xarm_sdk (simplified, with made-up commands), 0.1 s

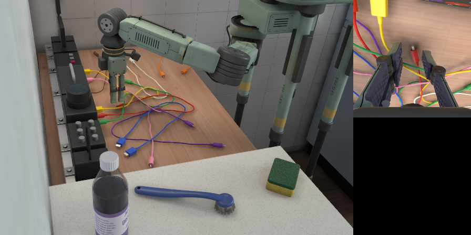R 721 61 64, 0 0 -100, 14 -99 0, 31. Base. Camera 930 1130 714, -31 -77 -56, -94 33 7
arm.set_servo_cartesian([721.0, 61.3, 64.2, 179.8, 0.1, 7.9])
arm.set_gripper_position(222)
base.move(0.0, 0.0, 0.0)

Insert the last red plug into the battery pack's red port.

arm.set_servo_cartesian([731.8, 64.1, 51.9, 179.8, 0.2, 15.7])
arm.set_gripper_position(210)
base.move(0.2, 0.0, 0.0)
